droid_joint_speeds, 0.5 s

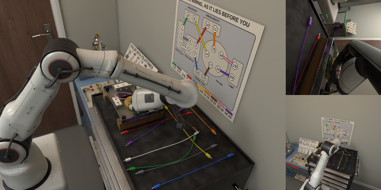R joints 14 31 88 -3 126 119, 575 70 78, 26 68 -68, -94 35 0, 0, tips 24 54 153, 26 79 157, 9 64 89, -14 62 79, -31 59 72. Torso joints 527. Base. Camera 238 -651 740, 34 72 -60, 91 -42 0

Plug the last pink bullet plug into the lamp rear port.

[0.00, 0.01, 0.00, 0.00, -0.01, 0.00, 1.00, -0.002, -0.008, 0.004, -0.002, 0.007, 0.005, 0.000, 0.000, 0.000, 0.000, 0.000, 0.000, 0.000, 0.000, 0.000, 0.000, 0.000, 0.000, 0.000]
